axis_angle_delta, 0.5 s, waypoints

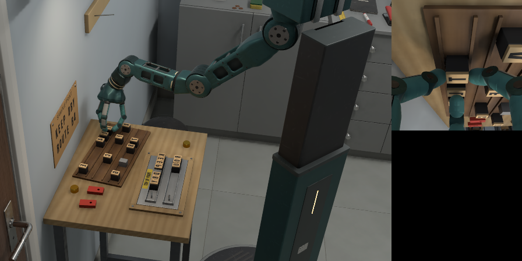R 511 353 45, -28 34 -90, -96 -20 22, 30, tips 0 -23 152, 21 12 152, -20 12 152. Base. Camera -946 1174 1239, 62 -53 -58, -61 -79 7

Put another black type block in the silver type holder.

position: 0.0 0.0 0.0; gripper: 1.0; thumb: 0.0 0.9 -0.4; index: -1.2 -0.6 -0.6; middle: 1.1 -0.6 -0.5
base: 0.0 0.0 0.0
